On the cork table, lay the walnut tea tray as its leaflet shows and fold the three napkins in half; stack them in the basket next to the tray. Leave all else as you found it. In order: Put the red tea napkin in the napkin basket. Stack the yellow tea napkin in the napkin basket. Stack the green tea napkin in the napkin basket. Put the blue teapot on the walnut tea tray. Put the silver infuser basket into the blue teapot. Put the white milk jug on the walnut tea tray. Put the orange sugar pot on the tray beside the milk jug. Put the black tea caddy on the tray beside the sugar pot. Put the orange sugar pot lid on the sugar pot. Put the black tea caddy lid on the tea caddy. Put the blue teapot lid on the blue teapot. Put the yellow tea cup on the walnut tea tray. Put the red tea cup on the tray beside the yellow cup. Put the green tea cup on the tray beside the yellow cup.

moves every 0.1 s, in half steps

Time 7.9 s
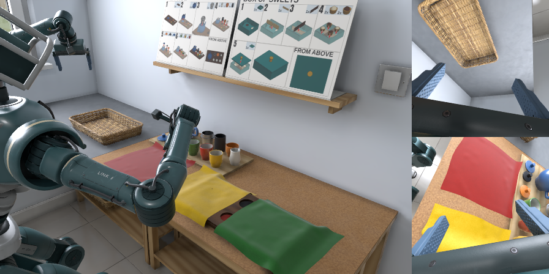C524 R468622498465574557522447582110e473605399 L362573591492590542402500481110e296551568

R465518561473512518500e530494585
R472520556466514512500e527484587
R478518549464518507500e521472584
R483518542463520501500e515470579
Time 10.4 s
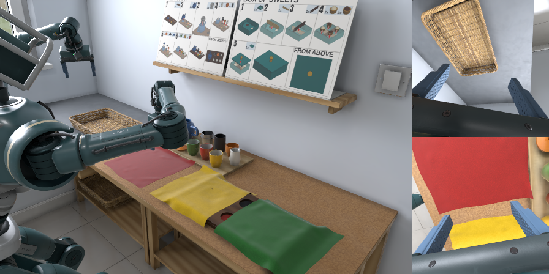C524 R461630523494600506569500572096e477582445 L369581588492593536403502474097e300551570

R500512500500500500494 L550558474489486494493
R500512500 L551560471488484492500
R500510500501500502494 L551560471486484493494e538500507
R502510499 L551560471486486493500
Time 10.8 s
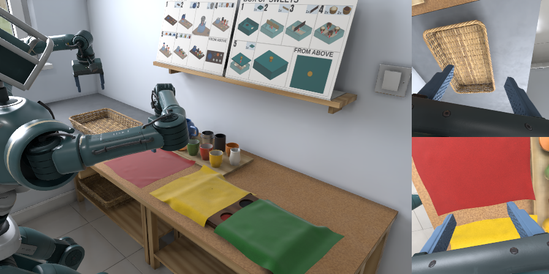C524 R461633523493600506569500572084e478583445 L380595582493596526407503462084e309552572

R502510499500500500493 L552560473489486494493
R500510500 L552560473489484494500
R498512501500500500494 L552558473488484492494
R500512500 L551558471488486492500
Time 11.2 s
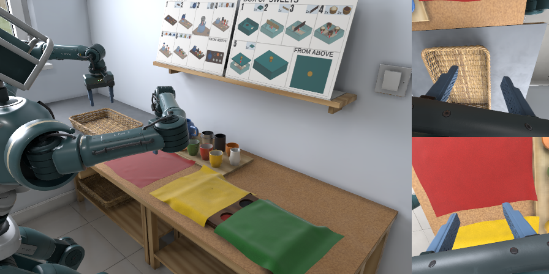C524 R461635523494600506569500572071e478584445 L390607577494598518412504453070e318554574

R500510500500500500493 L553560471486486493494
R500510500 L553560471486486493500e545514504
R500512500498500501494 L552558473488484492493
R500512500 L552558473488484492500
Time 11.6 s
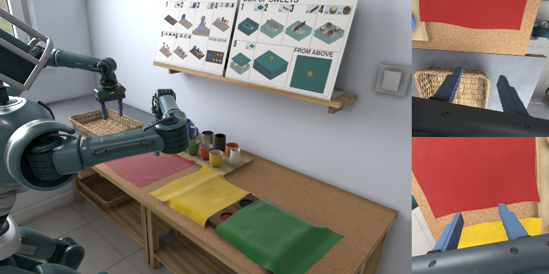C524 R461638523493600506569501572058e478585445 L403622570499600507419503441057e329558576

R500510500500500500493 L553560472488484492494
R500510500 L553558472489486494500
R501512497500500500496 L552556473489486494495
R500510500 L546552476489486494500
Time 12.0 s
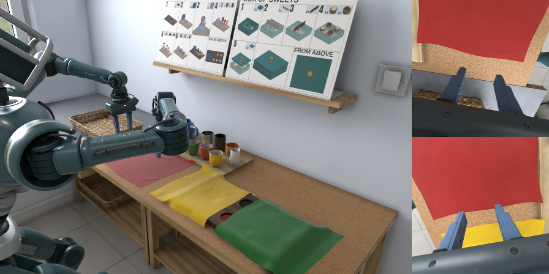C524 R461640523493600506569501572047e478587445 L415635564503600498427501432046e339564577

R500508500500500500497 L539544479491488493500
R500506500 L530532485493492494500
R500504500 L521522489497494497500
L511512495
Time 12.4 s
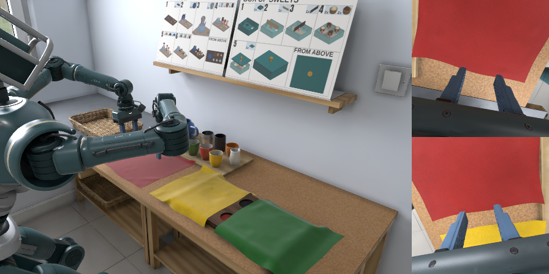C524 R461641523493600506569500572044e478587445 L421641561506600494431500428046e345569577

L502504499499500498497
hold
R500500500 L500500500
hold
hold
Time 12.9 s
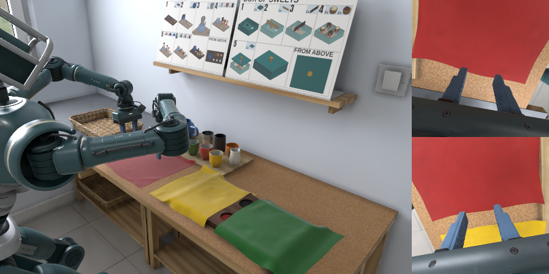C524 R461642523493600506569500572044e478587445 L421642561507600494431500428043e345569577

R500506500 L500506500
R501512502500500500504 L500512500500500500504
R503520501 L502520499
R503526501500500500505 L503526501500500500507e508504499
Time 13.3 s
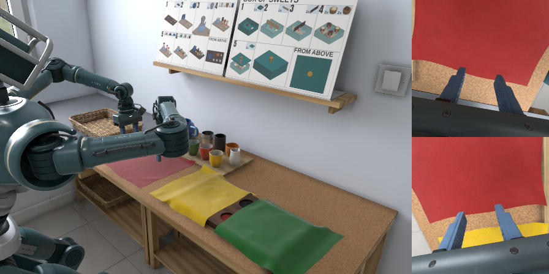C524 R461645523493600506569500572051e478588445 L421645561507600494431500428051e346571577

R503532501 L503532501
R501536502500500500503 L503534501500500500503
R501534502 L501534502
R503530501 L501530502
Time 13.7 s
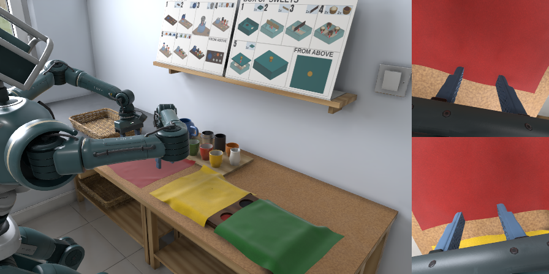C524 R461652523493600506569501572054e478592446 L421652561506600494431500428054e348573577

R503522501 L501522502
R501514502 L503514501
R501506502 L503506501
R500502500 L500502500
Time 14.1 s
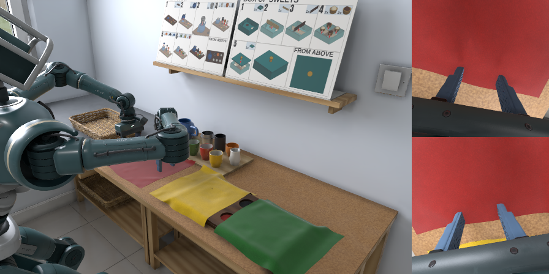C524 R462655523493600506569500572054e478593446 L422655561506600494431500428054e349575577

hold
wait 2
R500502500 L500502500
R500506500 L500506500
R500508500 L500508500
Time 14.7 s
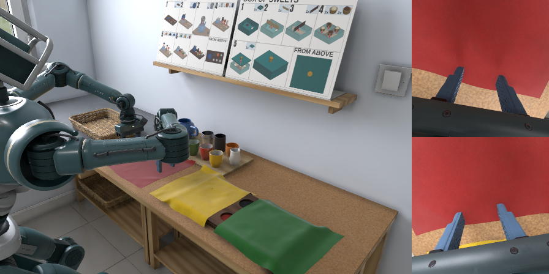C524 R461656523493600506569500572054e478594446 L422656561506600494431500428054e349575577

R500508500 L500506500
R500506500 L500506500
R500506500 L502506499
R500508500 L502506499
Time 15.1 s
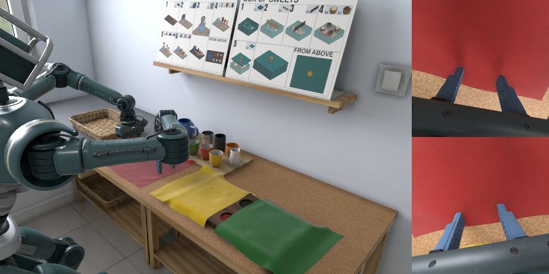C524 R461657523493600506569500572054e478594446 L422657561506600494431500428054e349576577

R500508500 L500506500
R498506501 L500506500
R498506501 L499506498
R500508500 L501506497
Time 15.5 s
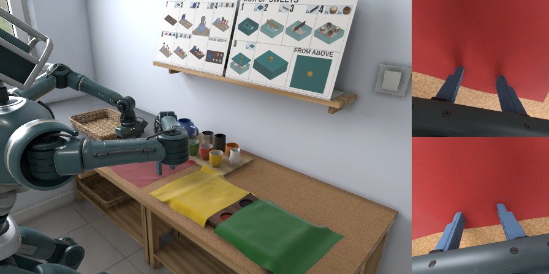C524 R461659523493600506569500572054e478595446 L422659561506600494431500428054e349577577

R501508502 L502506499
R501506502 L501506502
R498506501 L500506500
R498508501 L500506500
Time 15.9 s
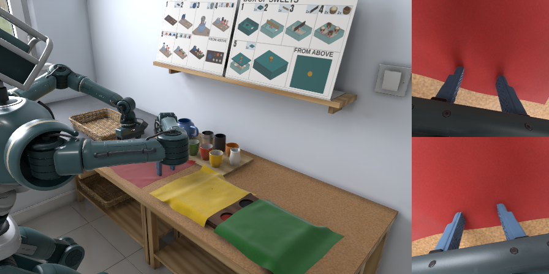C524 R461660524494600506569500572054e478596447 L422660561507600494431500428054e350577577

L500508500
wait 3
R498506501
hold
L500506500
hold
hold
R498506501503500501494 L500506500500498500494
hold
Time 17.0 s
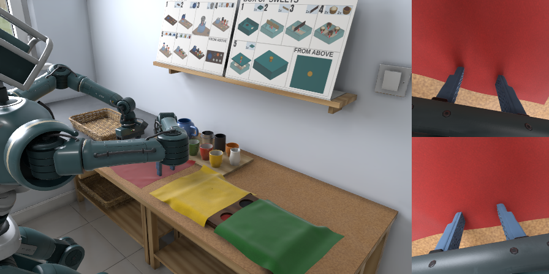C524 R461660524494600506569500573050e478596446 L422660561507600494431500427049e350577577

R500508500500500500500
hold
R501506502500500500494 L500508500498500501494
hold
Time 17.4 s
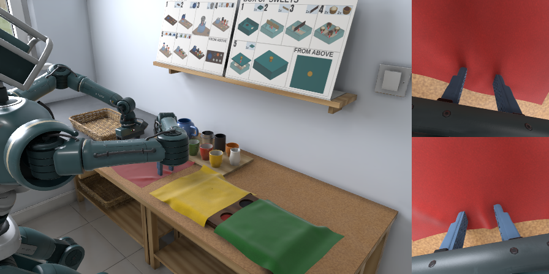C524 R461660524493600506569500573043e478596447 L422660561507600494431500427043e350578577

hold
R500508500
R500508500500500500494 L500506500500500500495
hold
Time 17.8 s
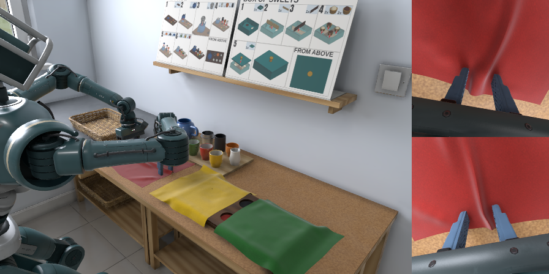C524 R461660524494600506569500573038e478596447 L422660561507600494432500427038e350577577

R503506501 L500508500
hold
R502508499500500500494 L500508500501502502493
hold
L500506500498500501500
